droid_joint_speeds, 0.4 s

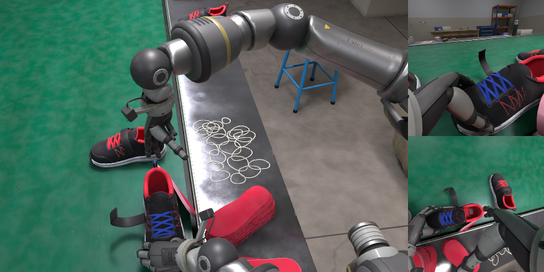R joints 146 28 -113 61 116 -92 81, 767 -169 200, -43 50 -75, 44 -61 -66, 81, tips 12 -14 102, 22 120 83, 4 116 97, -8 34 55, -18 33 48. L joints 105 22 -85 80 48 -38 85, 801 -75 25, 0 -62 -79, -100 0 0, 75, tips 13 5 105, 18 -82 106, 4 -83 106, -10 -87 103, -23 -81 89. Torso joints 115. Camera 773 378 788, -10 -71 -70, -99 14 0

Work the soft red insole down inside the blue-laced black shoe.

[-0.17, -0.15, -0.02, -0.48, 0.33, -0.04, 0.80, 0.00, 0.000, 0.000, 0.000, 0.000, 0.000, 0.000, 0.000, 0.000, 0.000, 0.000, 0.000, 0.000, 0.000, 0.000, 0.000, 0.00, 0.00, 0.00, 0.01, 0.00, -0.01, 0.00, 0.25, 0.000, 0.000, 0.000, 0.000, 0.000, 0.000, 0.000, 0.000, 0.000, 0.000, 0.000, 0.000, 0.000, 0.000, 0.000, -0.001]
